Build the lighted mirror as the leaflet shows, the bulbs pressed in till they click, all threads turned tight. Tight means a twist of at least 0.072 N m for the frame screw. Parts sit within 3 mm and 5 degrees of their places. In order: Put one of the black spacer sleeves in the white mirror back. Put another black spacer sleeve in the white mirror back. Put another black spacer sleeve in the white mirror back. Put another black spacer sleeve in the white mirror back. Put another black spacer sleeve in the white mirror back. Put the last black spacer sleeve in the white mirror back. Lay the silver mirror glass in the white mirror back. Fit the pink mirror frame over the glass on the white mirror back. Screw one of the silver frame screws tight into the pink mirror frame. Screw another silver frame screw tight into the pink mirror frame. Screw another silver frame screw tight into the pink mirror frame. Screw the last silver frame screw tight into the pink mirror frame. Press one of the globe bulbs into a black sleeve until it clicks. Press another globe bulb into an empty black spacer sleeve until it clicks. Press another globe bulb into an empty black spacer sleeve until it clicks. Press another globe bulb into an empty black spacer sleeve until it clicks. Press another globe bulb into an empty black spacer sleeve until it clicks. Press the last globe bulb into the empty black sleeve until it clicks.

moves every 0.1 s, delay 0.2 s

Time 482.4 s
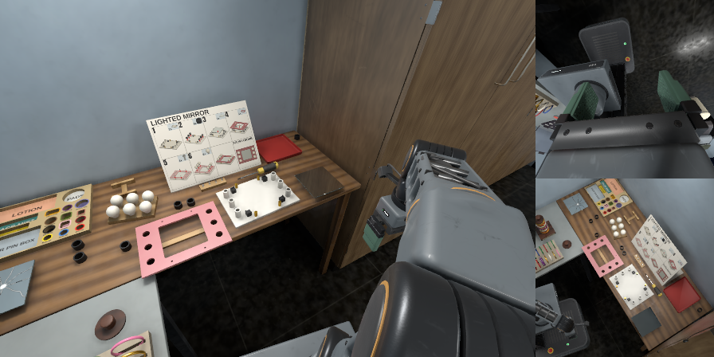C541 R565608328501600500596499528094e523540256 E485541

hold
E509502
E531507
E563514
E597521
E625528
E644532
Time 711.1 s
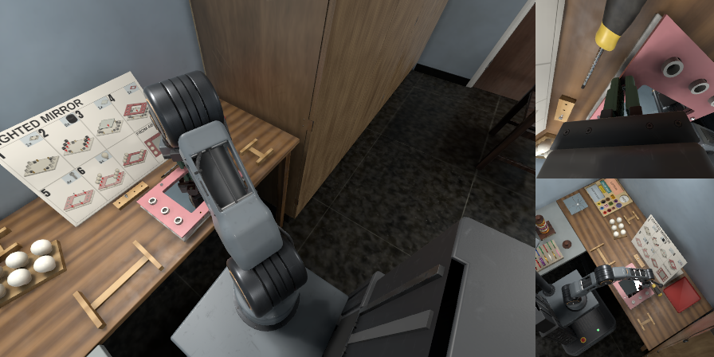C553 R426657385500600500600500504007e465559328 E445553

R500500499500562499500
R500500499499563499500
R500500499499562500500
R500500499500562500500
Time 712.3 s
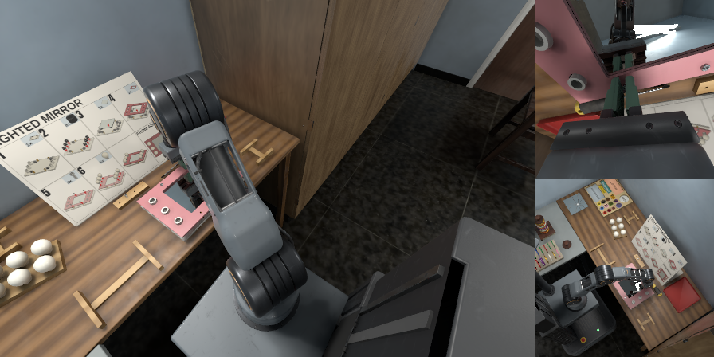C553 R426657385500600500432500427009e465559328 E445553

R500500500500483500500
R500500500500467500500
R500499500500453501500
R500499500500445501500
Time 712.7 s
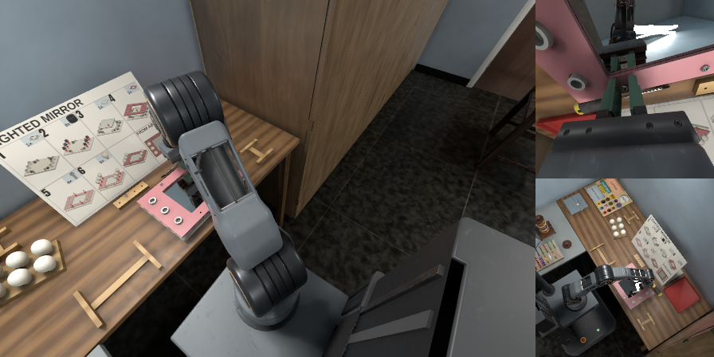C553 R426657385500600500438500421015e465559329 E445553

R500500500500443501500
R500500500500442500500
R500500500500441500500
R500500500500440501500
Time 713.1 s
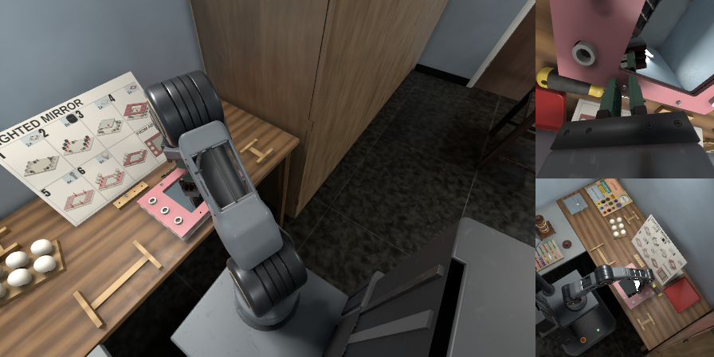C553 R426657385500600500507500400015e465559328 E445553

R500500500500441501500
R500500500500441501500
R500500500500441500500
R500500500500441500500
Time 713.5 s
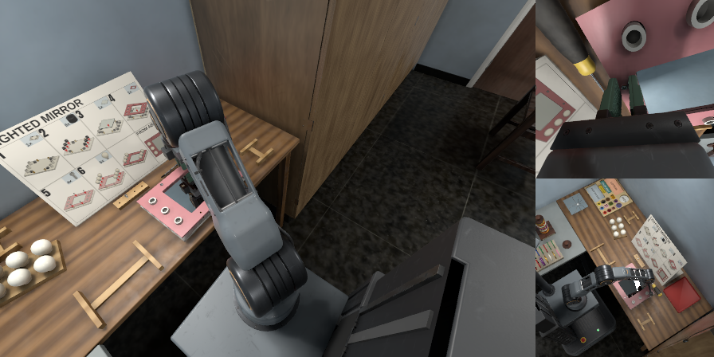C553 R426657385500600500579500439015e465559328 E445553

R500500500500440501500
R500500500500440501500
R500500500500441501500
R500500500500442501500
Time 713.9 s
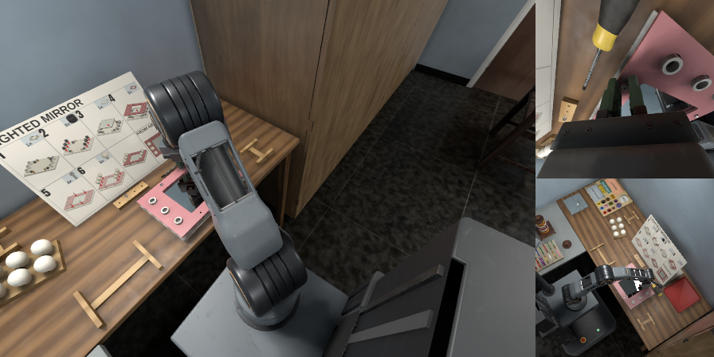C553 R426657385500600500598500520015e465559329 E445553

R500500500500442500500
R500500500501441500500
R500500500500441501500
R500500500500443501485
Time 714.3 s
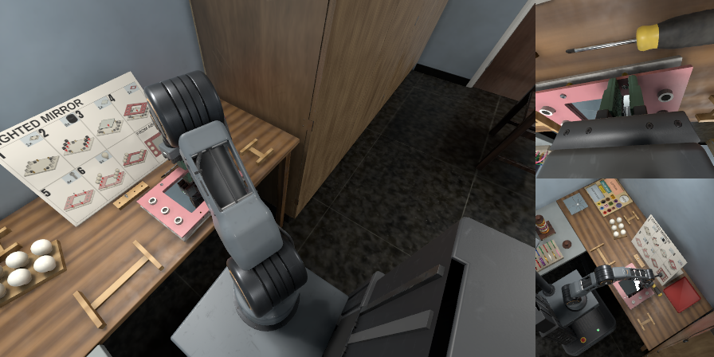C553 R426657385500600500551500586015e465559329 E445553

R500500500500451501500
R500500500500463500500
R500499500500479500500
hold
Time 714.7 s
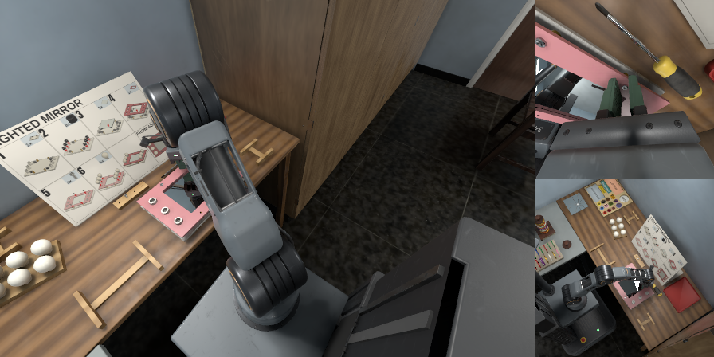C553 R426657385500600500474500597015e465559328 E445553

hold
hold
hold
hold
R500500499500517500500
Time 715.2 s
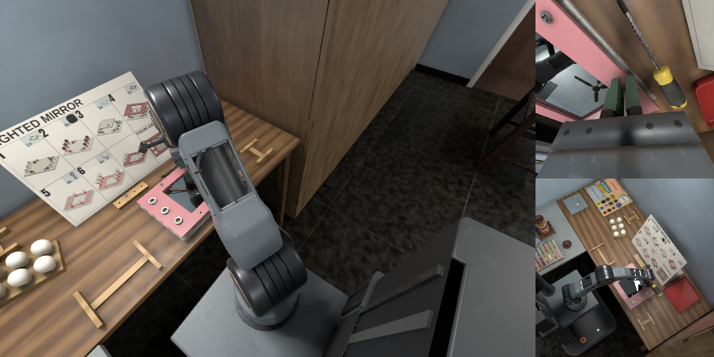C553 R426657385500600500456500590007e465559328 E445553

R500500499500534500500
R500500500500548499500
R500500500500555499500
R500500500500558499500
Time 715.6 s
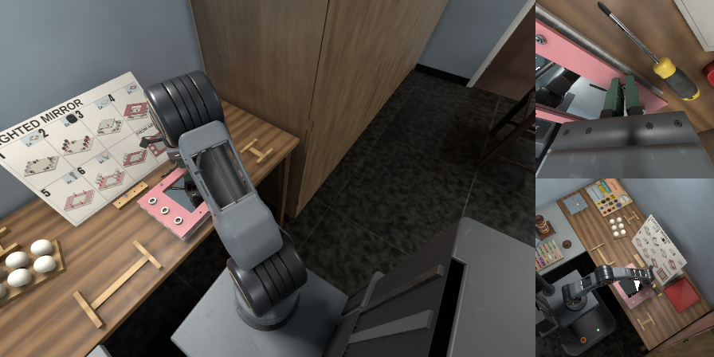C553 R426657385500600500486500599007e465559328 E445553

R500500500500559500500
R500500500500559500500
R500500500500559500500
R500500500500559499500
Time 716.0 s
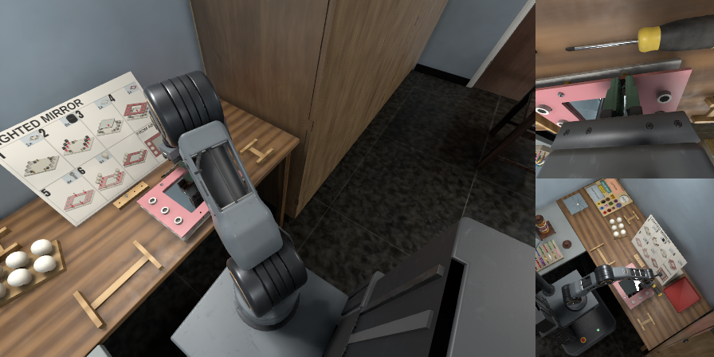C553 R426657385500600500564500577007e465559328 E445553

R500500500499560499500
R500500500499559500500
R500500500500556500500
R500500500500500500500
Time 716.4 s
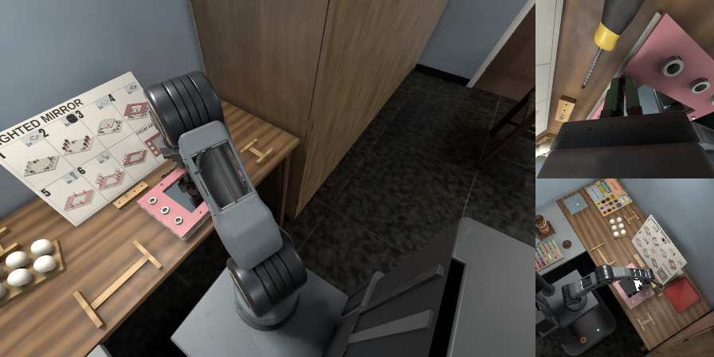C553 R426657385500600500600500503007e465559329 E445553

hold
hold
hold
hold
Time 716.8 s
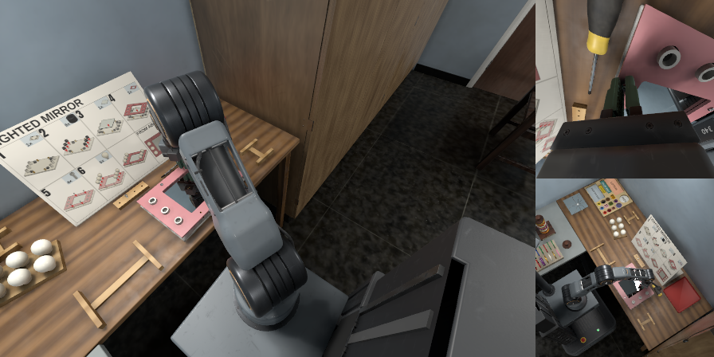C553 R426657385500600499600500493007e465559329 E445553

R500500500500503500500
R500500500500517500500
R500500500501534500500
R500500500501547499500
R500500500500553499500
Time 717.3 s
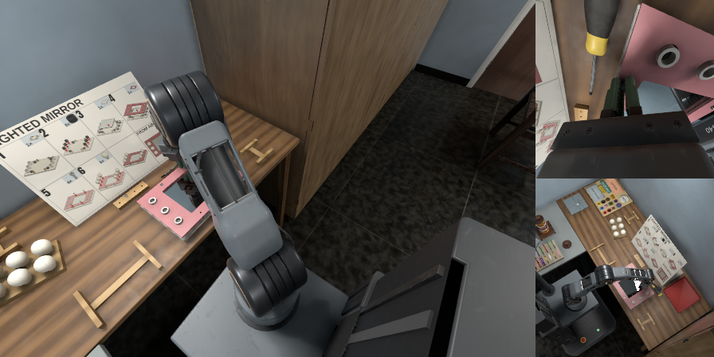C553 R426657385500600499599500483007e465559329 E445553

R500500500499556500500
R500500500500557500500
R500500500500556500500
R500500500500555499500
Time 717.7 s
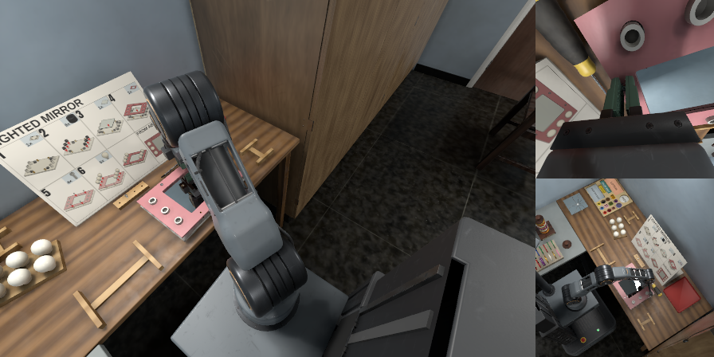C553 R426657385500600500563500422007e465559329 E445553

R500500500500552500500
R500500500500544500500
R500500500500527500500
hold
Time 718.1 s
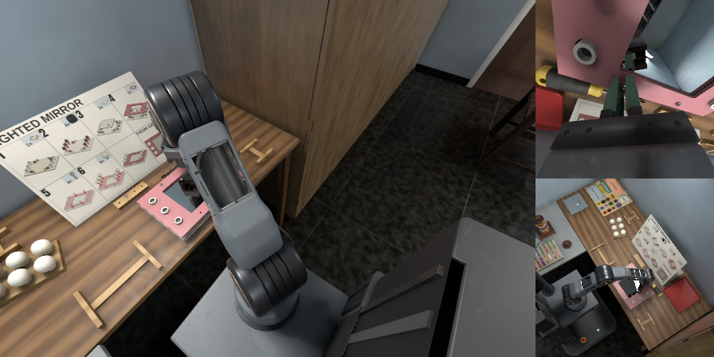C553 R426657385500600500491500400008e465559328 E445553

R500500500500502500500
hold
R500500500500500500510
hold
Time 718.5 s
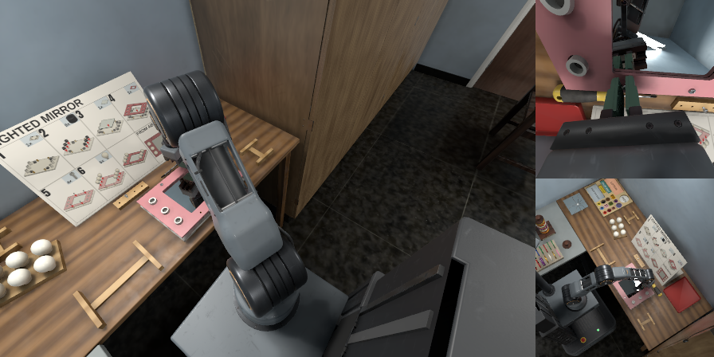C553 R426657385499600500467500406007e465559328 E445553

hold
hold
R500498500
R500490500
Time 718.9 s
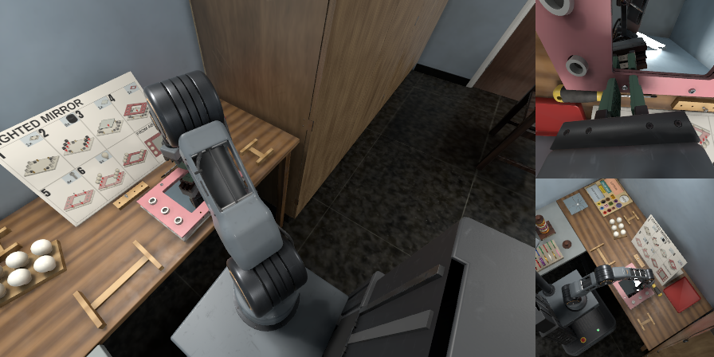C553 R426657385499600500467500406017e465559328 E445553

R499482499500498500500
R494480496500488500500
R488484492500477500500
R483489489500469500500
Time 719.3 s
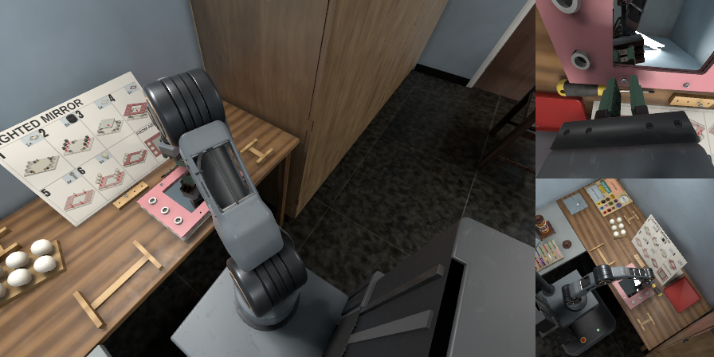C553 R425653385499600500470500405017e466557327 E445553

R481491488500464500500
R481492487500462500500
R481494487500461500500
R480495487499462500500
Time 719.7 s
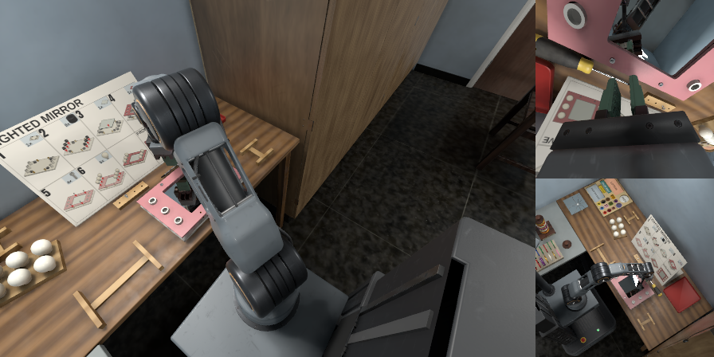C553 R419648380500600500516500401017e464555324 E445553

R480496487499462500500
R480498487500461501500
R480499487500461501500
R480499488500461500500
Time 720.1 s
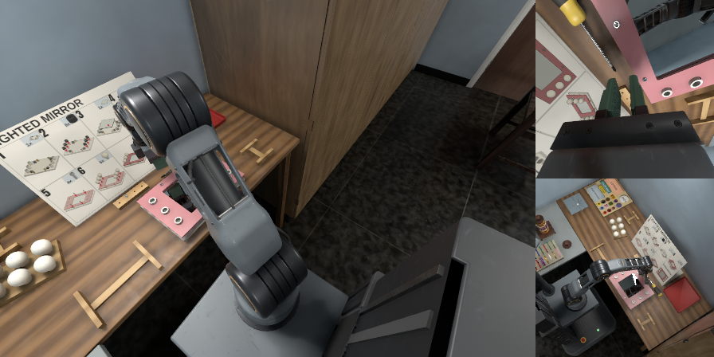C553 R410646375500600500565500424017e461555321 E445553

R480500487500461500500
R481501487500462500500
R480501487500462501500
R480502487500462501500
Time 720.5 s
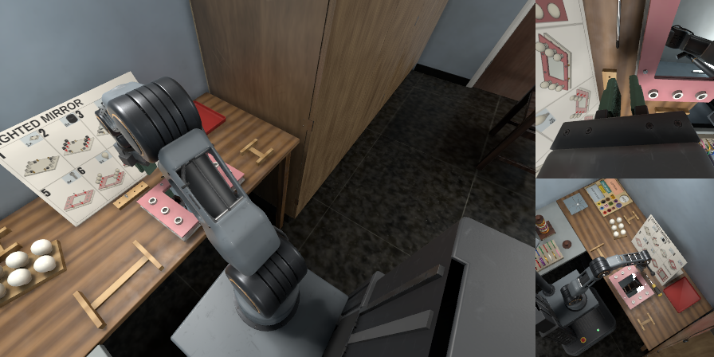C553 R402646369500600500596500471017e458556319 E445553

R481505487500461500500
R481508487500462500500
R481510487500462500500
R480511488500462501500
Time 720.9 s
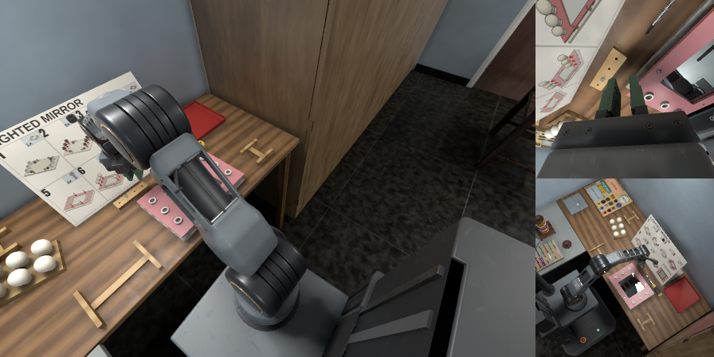C553 R394647364500600500597500526017e453558317 E445553

R481512487499462500500
R482512489499465500500
R485511490500470501500
R490514494500480501500
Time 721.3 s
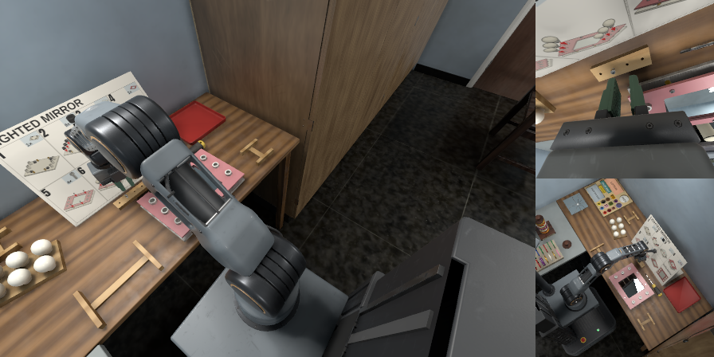C553 R386652358501600500569500572017e448562316 E445553

R495516496500489500500
R499512499
R500504500
hold
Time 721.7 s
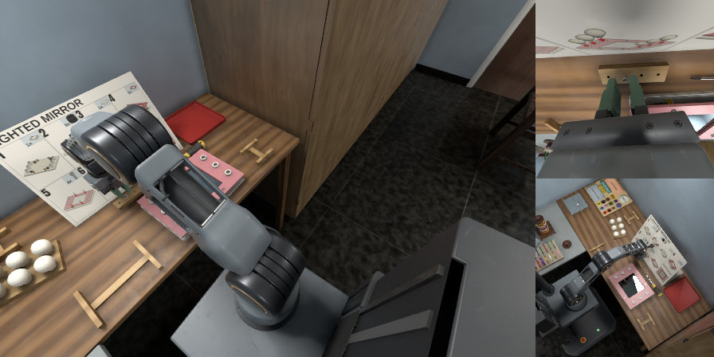C553 R382658356500600500548500588017e444566316 E445553

hold
R500504500
R500507500
R500510500
R500509500500500501500
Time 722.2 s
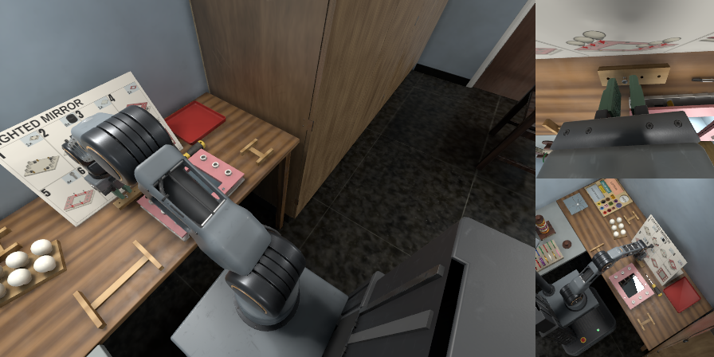C553 R382659356500600500548500588017e444567316 E445553

R501506500
hold
hold
R500499500500500500483
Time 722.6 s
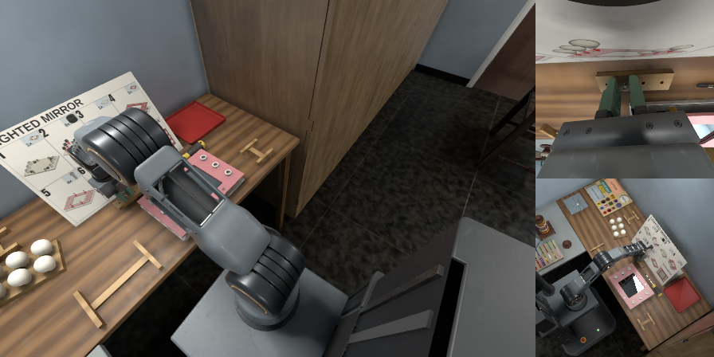C553 R382662356499600500548500588017e443568317 E445553

hold
R500500500
hold
hold
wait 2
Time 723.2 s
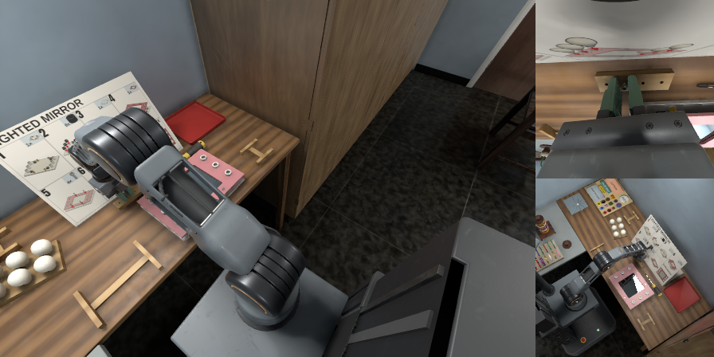C553 R382662356499600500548500588009e443568317 E445553

hold
R500491500
R502482499500497500500
R509477497500489500500
R518478495500479500500
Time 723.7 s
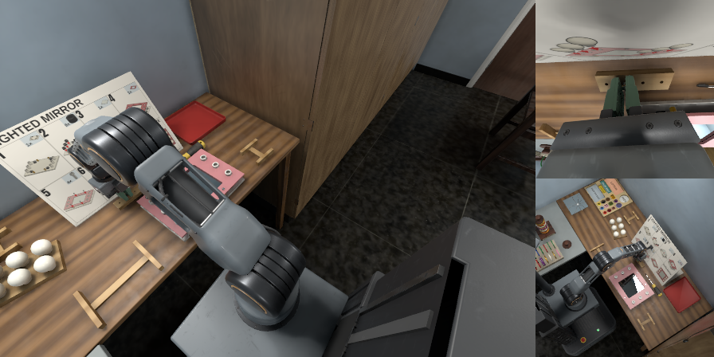C553 R382661356499600500548500588007e444568317 E445553

R526478493500470500500
R530479491500465500500
R532481491500463499500
R532484492500463499500
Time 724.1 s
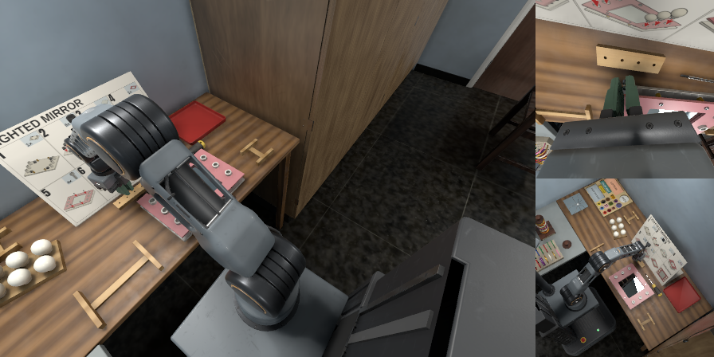C553 R389652354499600500523500597007e450559314 E445553

R533487491500463500500
R532491491500463500500
R532495491500462500500
R533498491500462499500
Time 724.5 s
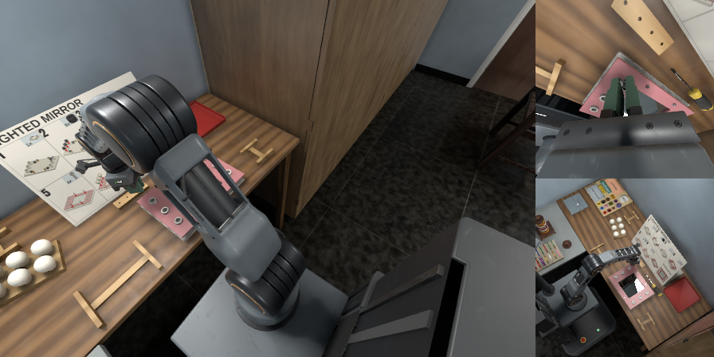C553 R402645350500600500470500595007e460549309 E445553

R533499491500463500500
R532499491500463500500
R532501491500462500500
R532502492500462499500
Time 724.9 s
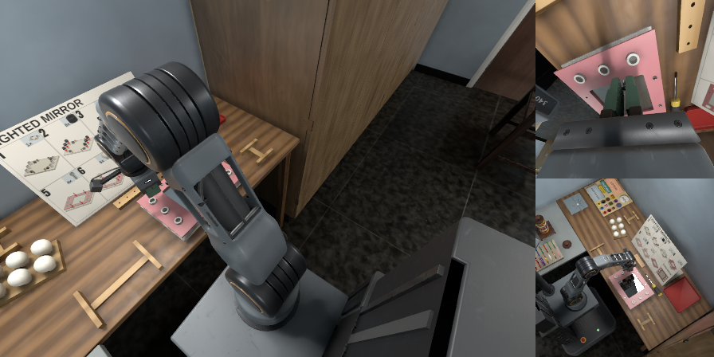C553 R416644347500600500425500567007e469543304 E445553

R533504492500462499500
R532505491500463500500
R532506491500463500500
R532507491500463500500
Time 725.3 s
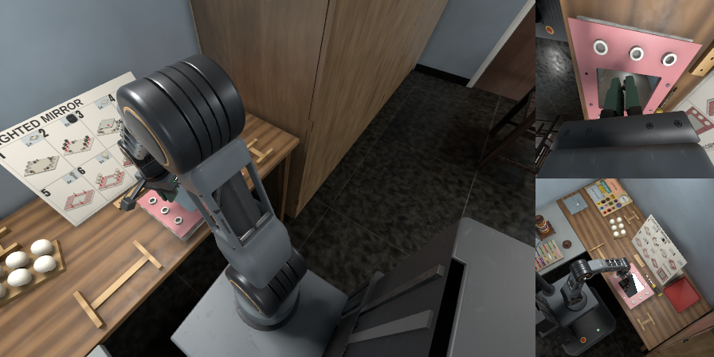C553 R430644343500600501402500518007e477540300 E445553

R529507492499467500500
R524507493499471500500
R516509496500480500500
R509512498500489500500
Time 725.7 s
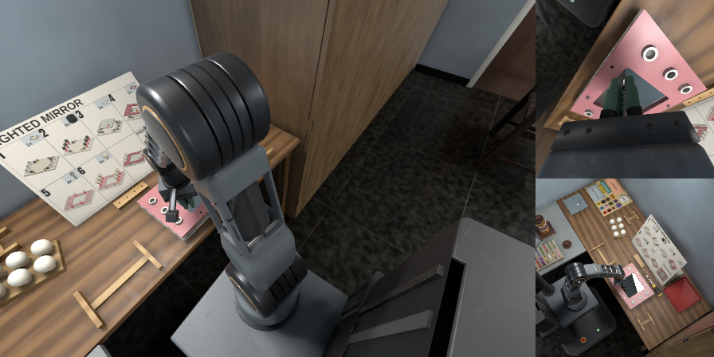C553 R443647340500600500405500468007e484537297 E445553

R504509499
hold
R500500500
hold
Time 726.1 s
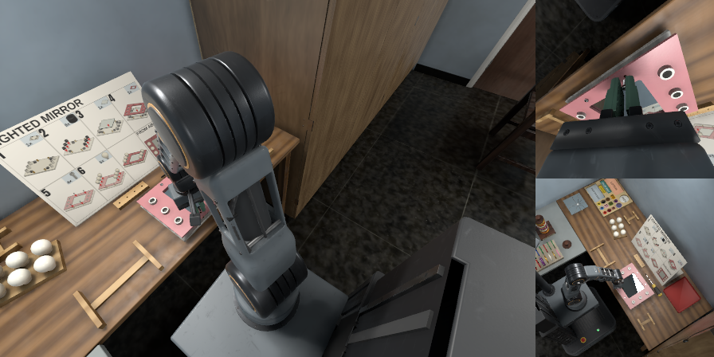C553 R447651338500600500414500449007e484537297 E445553

hold
hold
R499501500
R499504500
R499505500
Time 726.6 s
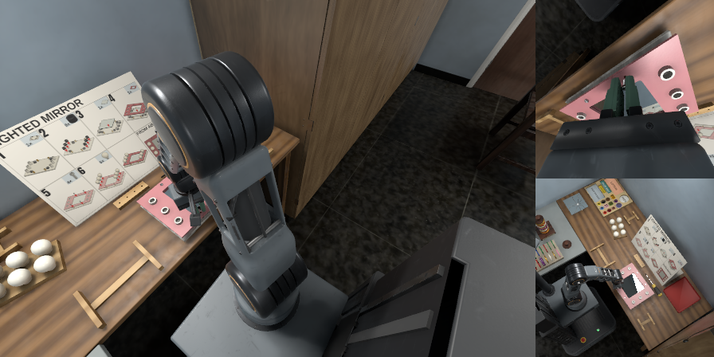C553 R447651339500600500414500450007e484537297 E445553

R499505500
R499504500
R500503500
R500502500
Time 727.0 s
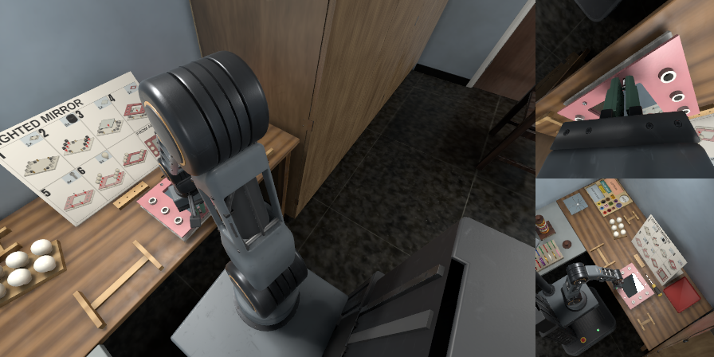C553 R447653339500600500414500450007e483538299 E445553

R500503500
R500503500
R500503500
R500502500
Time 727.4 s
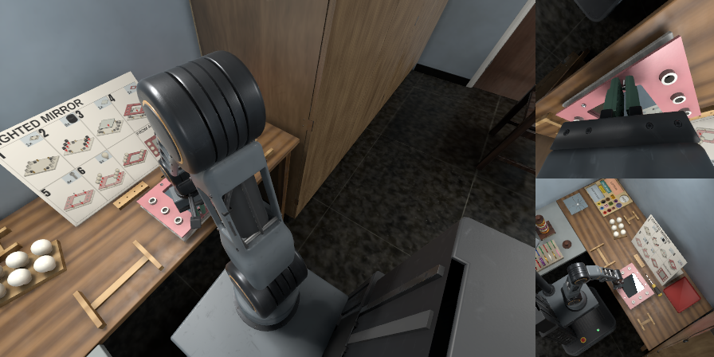C553 R447655339500600500414500450007e482538300 E445553

R500502500
R500502500
R500502500
R500504500
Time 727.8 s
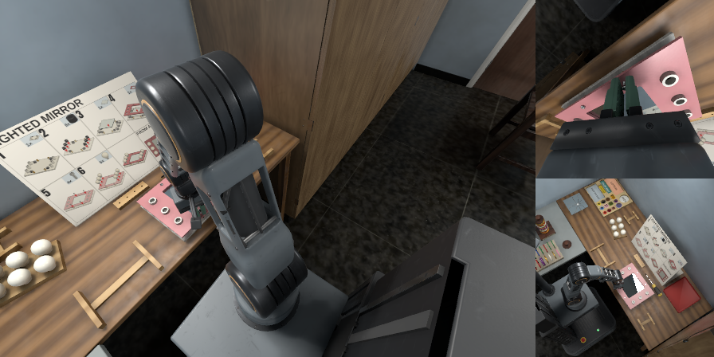C553 R447656339500600500414500450007e481539300 E445553

R500505500
R500504500
R500502500
R500500500
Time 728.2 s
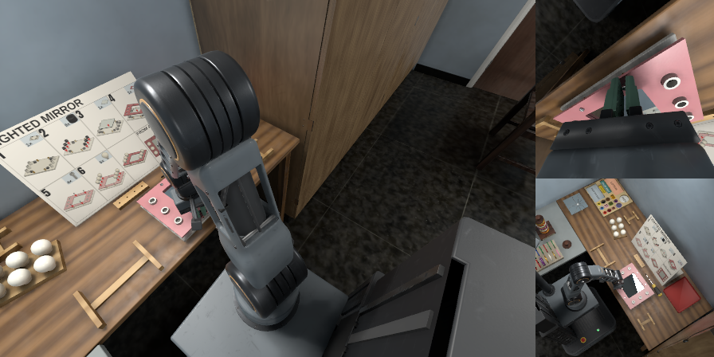C553 R447657339500600500414500450007e480539301 E445553

hold
hold
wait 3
R500500500500517499500
R500500500501535499500
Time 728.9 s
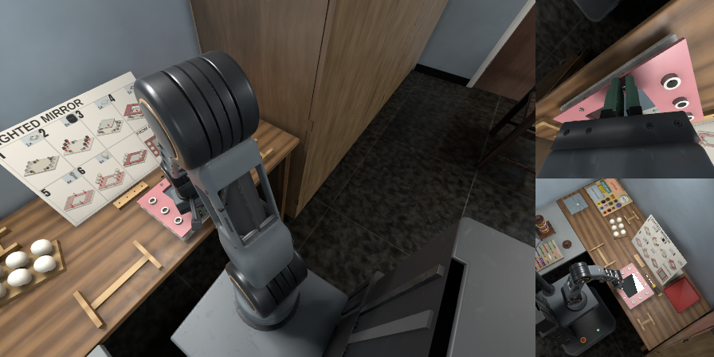C553 R447657339500600500414500450007e480539301 E445553

R500500500501550499500
R500500500500556500500
R500500500500560500500
R500500500500561500500
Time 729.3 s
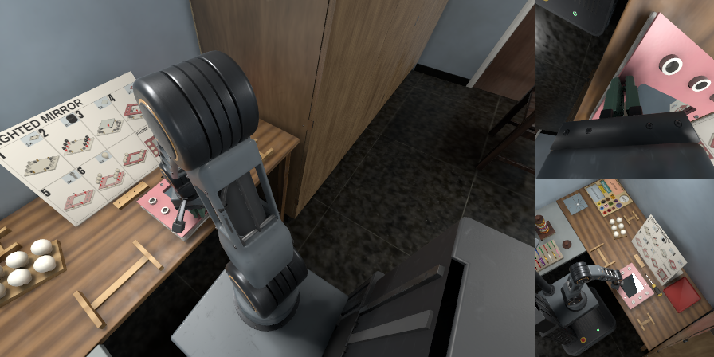C553 R447657339500600500400500501007e480539301 E445553

R500500500500562499500
R500500500500562499500
R500500500501561499500
R500500500501562500500
